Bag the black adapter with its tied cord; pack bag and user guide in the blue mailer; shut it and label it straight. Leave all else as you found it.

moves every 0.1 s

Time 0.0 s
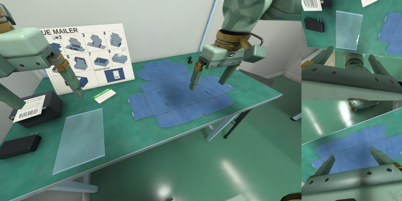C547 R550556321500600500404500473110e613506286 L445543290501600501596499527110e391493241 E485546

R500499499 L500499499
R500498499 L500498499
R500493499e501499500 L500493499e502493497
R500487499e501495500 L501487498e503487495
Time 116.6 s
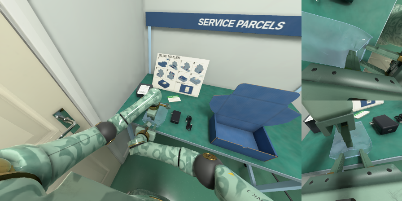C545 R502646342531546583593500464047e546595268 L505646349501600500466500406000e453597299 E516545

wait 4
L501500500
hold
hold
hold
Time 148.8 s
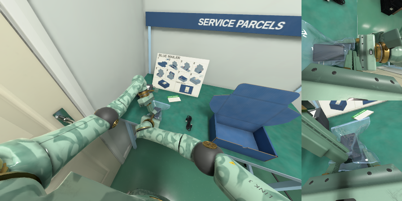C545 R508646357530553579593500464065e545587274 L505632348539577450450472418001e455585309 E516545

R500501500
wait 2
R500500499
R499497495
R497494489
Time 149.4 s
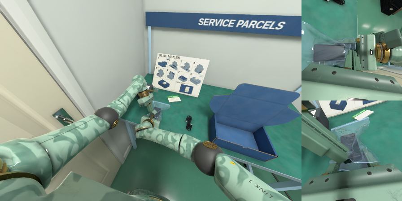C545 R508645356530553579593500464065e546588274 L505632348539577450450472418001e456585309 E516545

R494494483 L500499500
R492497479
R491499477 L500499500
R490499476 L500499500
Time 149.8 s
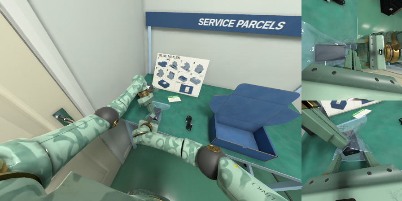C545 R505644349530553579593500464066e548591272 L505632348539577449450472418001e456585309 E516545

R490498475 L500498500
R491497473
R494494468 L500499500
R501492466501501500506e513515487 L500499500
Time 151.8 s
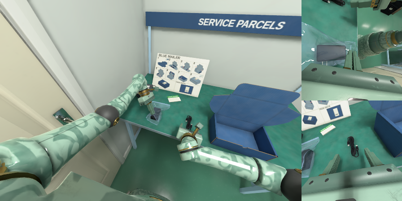C545 R557634328535553577591500459076e602590256 L505630349539577449449472419001e456583310 E516545

R512519517501496499500
R516523521500496499500
R515522520500496500495
R511518518500497500500
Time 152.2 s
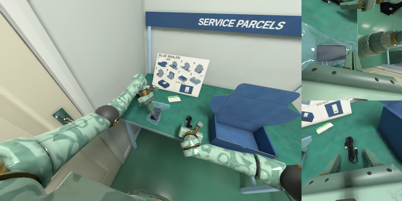C545 R562643336531552579593499463071e602587258 L505630349539577449449472419001e456583310 E516545

R508513516500498500495
R504506510
R503503504500500500495
hold
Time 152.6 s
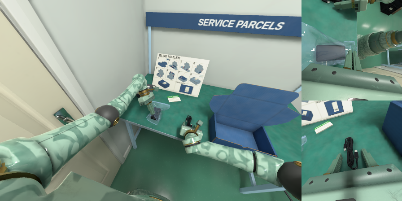C545 R564646341529552580594500466060e602586260 L505630349539577449449472419001e457583310 E516545

R503503502499501500495
hold
R503503502500501499495
R503503502500501499500
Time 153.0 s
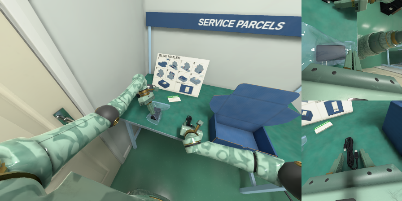C545 R564646341529552580594500466051e602586260 L505630349539577449449472419001e457583310 E516545

R503503502499501499495
hold
R503503502500501499495
hold
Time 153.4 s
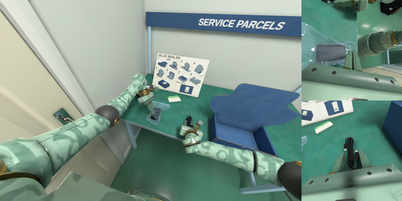C545 R564646341529552580594500466041e602586260 L505630349539577449449472419001e457583310 E516545

R503503502499501499495
hold
R504503501499501499495
hold
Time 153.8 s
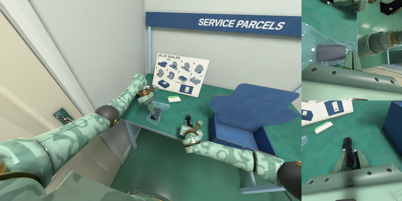C545 R564646341529552580594500466034e602586260 L505630349539577449449472419001e457583310 E516545

R503503501500501499495
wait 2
L500500500
hold
R503503500499501500500
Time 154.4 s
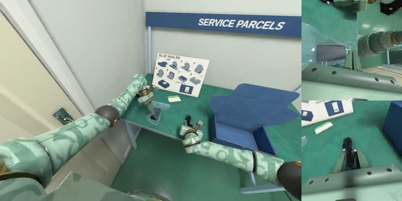C545 R564646341529552580594500466034e602586260 L505630349539577449449472419001e456583310 E516545

hold
R503501500
R501492499e503495502
R499482496e505492502
R488479491
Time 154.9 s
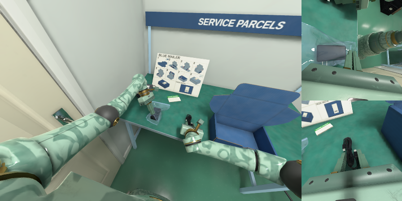C545 R564642340530553580594500465034e603584260 L505630348539577449449472419001e456583310 E516545

R479482486
R471489483
R468495482
R466498481
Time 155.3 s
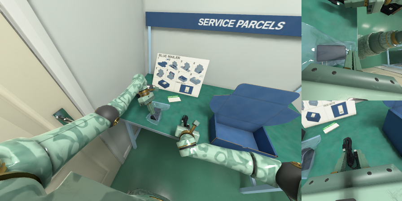C545 R553638333530553580594500465034e599588259 L505631349539577449449472419001e456583310 E516545

R465498481
R465498481
R465498481
R466498481e474516498
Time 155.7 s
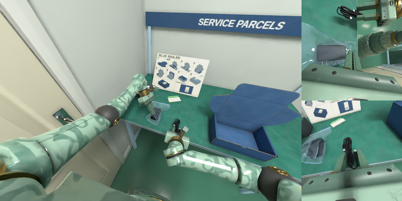C545 R540637326530553580594500465034e590596258 L505631349539577449449472419001e456583310 E516545

R466498481e473516498
R466498481
R466498482
R465498485
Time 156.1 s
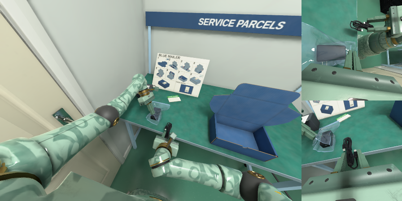C545 R524636317530553580594500465034e578603256 L505630348539577449449472419001e456583310 E516545

R465499490500499500500
R466501499500498500500
R467502507500497500500
R469502512
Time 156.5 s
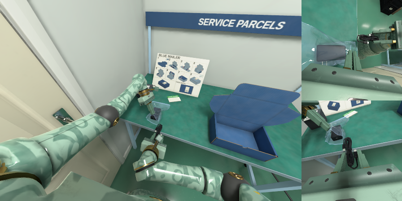C545 R511636316529553580594499466034e564605257 L505630349539577449449472419001e456583310 E516545

R470502513500497500500e474490514
R470502513500497500500e475489515
R473502513500497501500e477489512
R483501508500498501500e485494506
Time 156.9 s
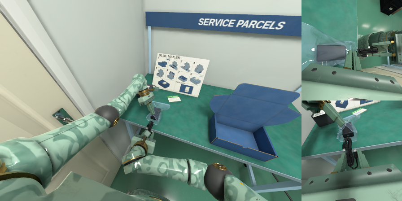C545 R497638322526553581595499470034e553601262 L505630348539577449449472419001e456583310 E516545

R494499503
hold
hold
hold
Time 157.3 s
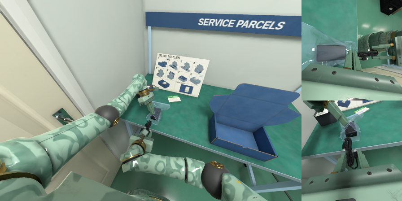C545 R496638323525553581596500471034e552601263 L505630349539577449449472419001e456583310 E516545

R504499506 L500499500
R509497512500501500500
R511497515 L501499501
R510497515
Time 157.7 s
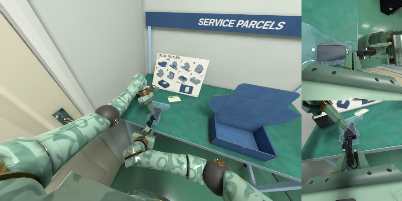C545 R498637327526553581595500470034e554599264 L505630349539577449449472419001e457583310 E516545

R508498516 L500498501
R507499517
R506500518 L501499500
R505500518 L501499500
